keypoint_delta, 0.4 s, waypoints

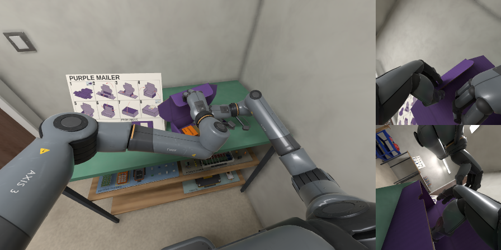R 70 457 480, -68 70 20, -72 -60 -35, 85, tips 18 -4 123, 28 97 125, 6 98 125, -17 98 121. L 19 344 480, -29 59 75, 20 81 -56, 19, tips 17 -32 122, 25 -66 125, 6 -69 127, -14 -63 122. Base. Head -15 45. Camera 537, 0 71 71, 100 0 0

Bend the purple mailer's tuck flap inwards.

R500507502500504499495496497t503496499i500500500m500500500r500500500 L491460461512547466488459530t500532501i503471499m500471495r498470499 B500500500 E501500
